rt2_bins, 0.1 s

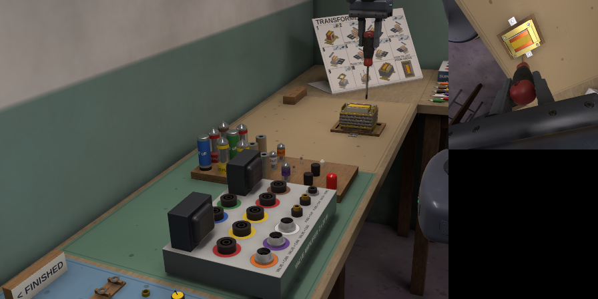R 394 -474 1055, 1 -3 -100, 98 -20 1, 33. Base. Camera 98 1006 1329, 44 -82 -37, -89 -45 -7

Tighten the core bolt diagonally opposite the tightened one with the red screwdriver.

0 127 126 128 127 128 157 201 128 128 128
